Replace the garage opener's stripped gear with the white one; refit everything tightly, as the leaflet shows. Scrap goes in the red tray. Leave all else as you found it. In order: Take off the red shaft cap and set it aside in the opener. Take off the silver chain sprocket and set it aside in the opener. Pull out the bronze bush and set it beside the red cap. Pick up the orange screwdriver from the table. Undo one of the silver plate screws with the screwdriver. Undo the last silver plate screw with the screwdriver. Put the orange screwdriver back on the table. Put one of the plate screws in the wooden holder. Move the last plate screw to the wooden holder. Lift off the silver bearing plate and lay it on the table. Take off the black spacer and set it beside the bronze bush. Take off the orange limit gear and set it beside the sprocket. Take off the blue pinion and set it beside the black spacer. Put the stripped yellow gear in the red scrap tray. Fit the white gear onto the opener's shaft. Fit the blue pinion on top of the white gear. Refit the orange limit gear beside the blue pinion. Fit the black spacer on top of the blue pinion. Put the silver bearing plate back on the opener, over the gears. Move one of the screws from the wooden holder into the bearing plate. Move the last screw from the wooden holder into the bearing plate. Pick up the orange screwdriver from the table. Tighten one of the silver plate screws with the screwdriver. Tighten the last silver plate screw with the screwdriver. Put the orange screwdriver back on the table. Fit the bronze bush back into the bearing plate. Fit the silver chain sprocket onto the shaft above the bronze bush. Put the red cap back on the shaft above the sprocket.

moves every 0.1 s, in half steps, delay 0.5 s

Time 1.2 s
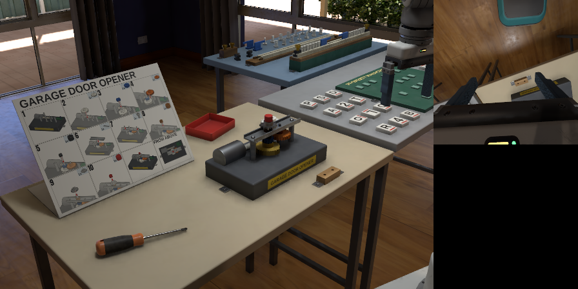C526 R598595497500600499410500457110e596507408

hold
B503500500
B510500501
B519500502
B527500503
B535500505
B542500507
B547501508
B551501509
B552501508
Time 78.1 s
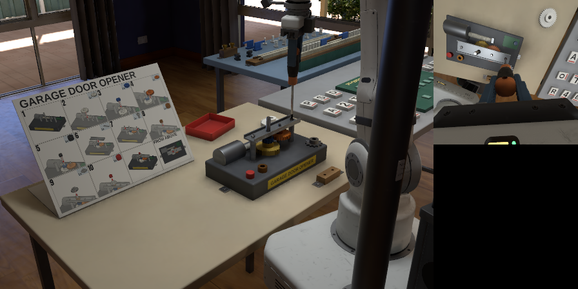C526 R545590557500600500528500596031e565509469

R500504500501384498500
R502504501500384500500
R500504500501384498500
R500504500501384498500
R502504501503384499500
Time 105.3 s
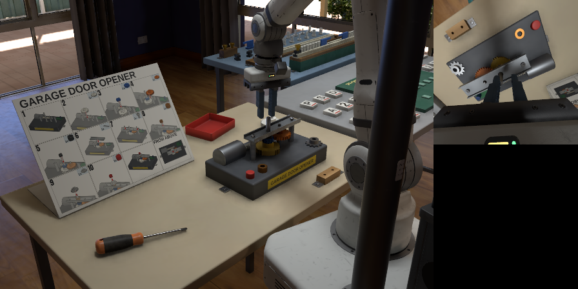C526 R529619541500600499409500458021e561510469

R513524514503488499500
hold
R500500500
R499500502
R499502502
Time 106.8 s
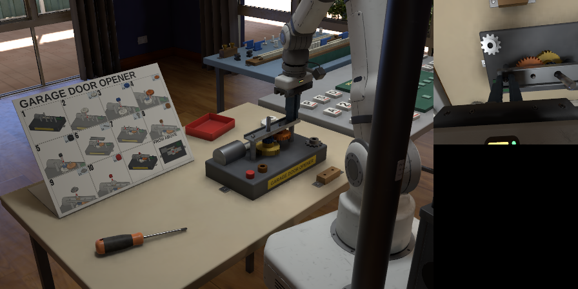C526 R545630557500600500427500432010e562514485

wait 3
R500478500
R501460498
R507458492
R514474483
R527502467
R538526452
R548546442
R553554438
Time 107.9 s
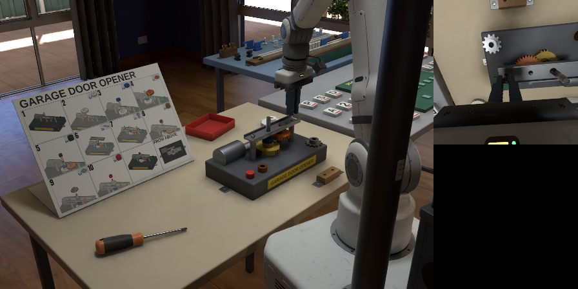C526 R545624557500600500427500432010e563513481

R554556436
R552556435499500497500
R551556437
R549554440
R536548456
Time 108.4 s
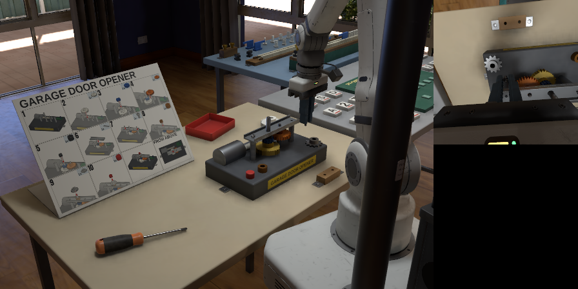C526 R556632544499600500427500432010e566511475

R522540473
R509524489
hold
hold
hold
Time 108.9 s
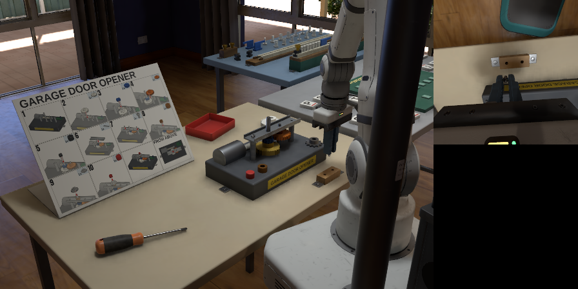C526 R568646528500600500427500432010e570511475

hold
hold
R497512501
R496522500
R497522501
R500516500
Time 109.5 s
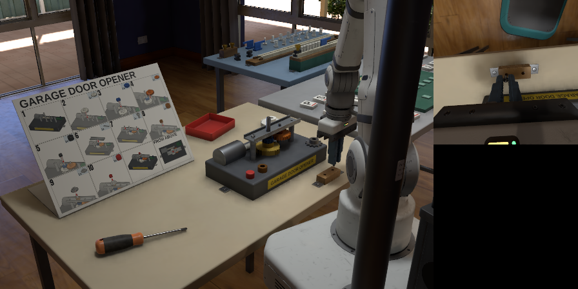C526 R569649526500600500427500432010e570511477

R500516500
R500516500
R500510500
hold
hold
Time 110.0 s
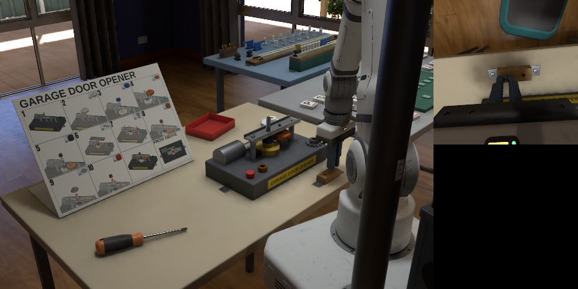C526 R569653527500600500427500432010e570513482

R500502500
R500500500500500500511
hold
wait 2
R500498500
R500490500
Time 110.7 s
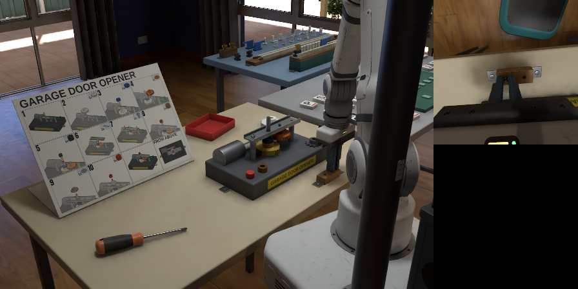C526 R569655527500600500427500432010e570513483

R496478500
R478460502
R459446505
R431446505
R408452506
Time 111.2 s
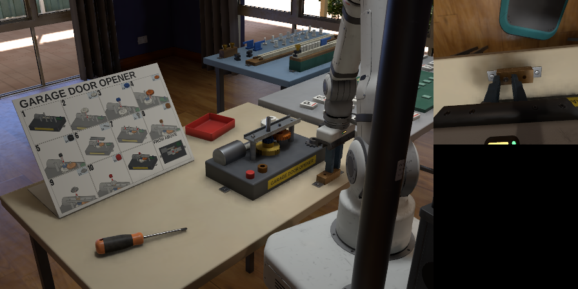C526 R569654527500600500427500432021e570513482

R397452505
R399448501
R399448501
R397450505
R396456506
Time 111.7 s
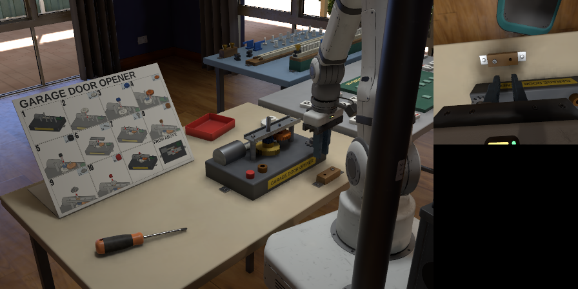C526 R555642528501600500427501432021e566510471

R400464507
R422482505
R448500503
R476506503
R492502502501500503500
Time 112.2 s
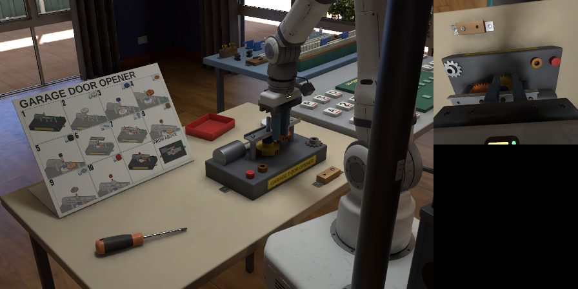C526 R528628529501600500427501432021e560509466

hold
hold
R500514500
R500526500499500502487
R500522500
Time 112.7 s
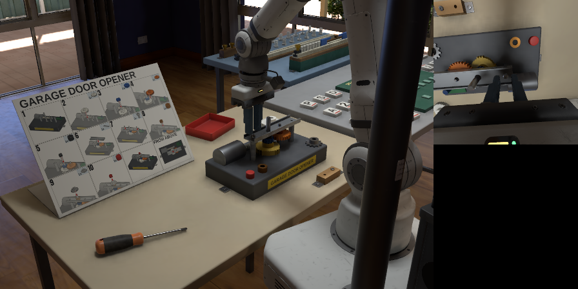C526 R516627530501600500427501432021e556510469

R500508500500500500500
hold
R501500498500500500496
hold
hold
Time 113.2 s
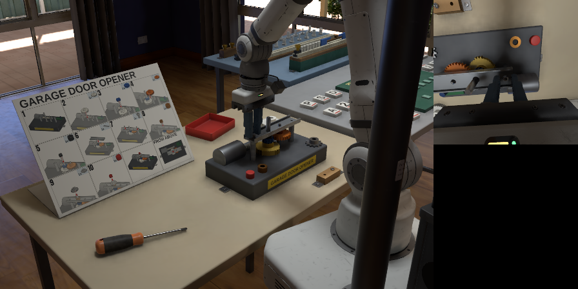C526 R516630530500600500426500432014e555511471

hold
R501478498
R504458497
R514456496
R528474495
R553504491
R577530485
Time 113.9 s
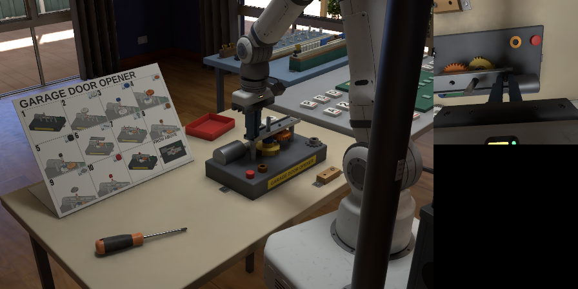C526 R516630530500600500427500432010e555510470

R589546483
R594552483
R595554482
R597554481
R596554480
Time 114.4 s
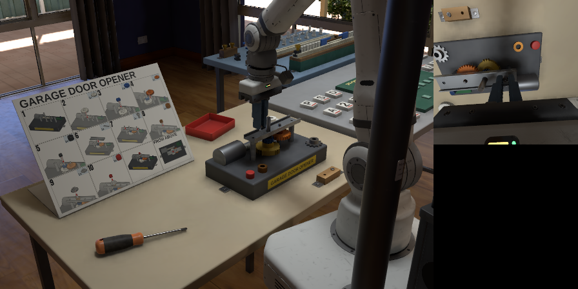C526 R524625528499600500427499432010e561508464

R590554481
R569550488
R543542492
R520524497
R507508499501500498500
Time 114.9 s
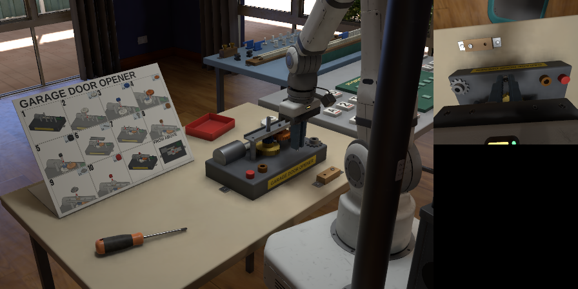C526 R549639523499600500427499432010e566509466

hold
hold
R497510501
R496520503
R498520503
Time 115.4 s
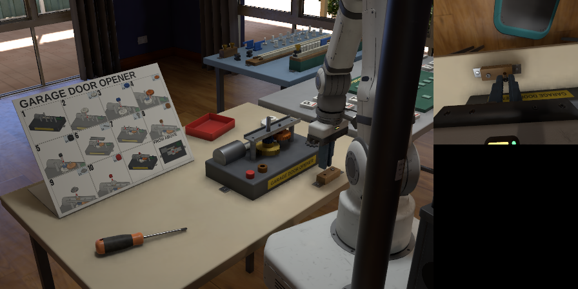C526 R562649520499600500427499432010e568510473

R499516502
R500516500
R500522500
R499520502
R499514502500500500500
